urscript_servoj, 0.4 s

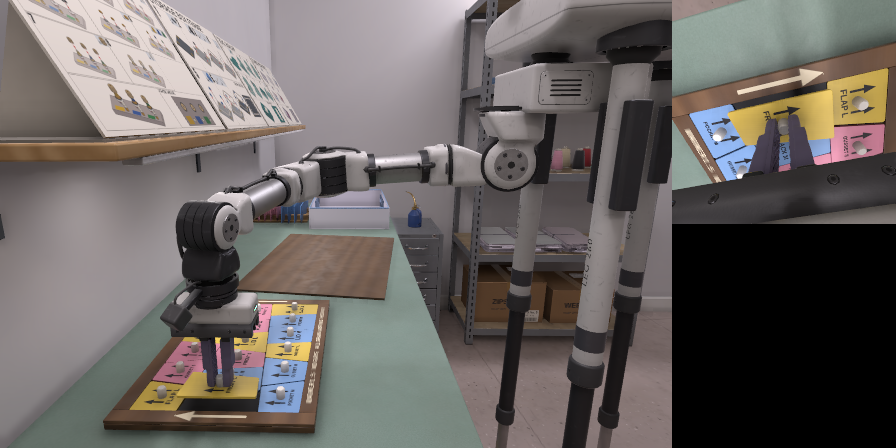R joints 6 87 -94 80 88 -86 -16, 738 328 53, 0 0 -100, 100 -1 0, 12. Torso joints 646. Base. Camera 554 872 410, 3 -97 -23, -100 -3 -1
servoj([0.1126, 1.5164, -1.6371, 1.3895, 1.5275, -1.4983, -0.2780])
rq_move(228)
set_torso([0.646])
set_base([0.000, 0.000, 0.0000])

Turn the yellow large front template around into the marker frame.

servoj([0.1102, 1.4969, -1.6467, 1.3812, 1.5105, -1.4851, -0.2811])
rq_move(255)
set_base([0.000, 0.000, 0.0001])
